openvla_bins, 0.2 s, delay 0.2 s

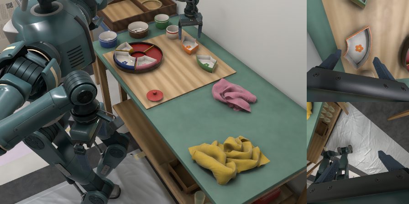R -153 122 855, 3 73 68, -23 67 -71, 110. L 190 -346 1713, 2 74 68, -99 11 -8, 90. Base. Camera 994, -3 -73 -68

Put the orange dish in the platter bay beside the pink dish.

128 128 128 128 128 128 255 128 133 131 128 128 128 209 128 128 128
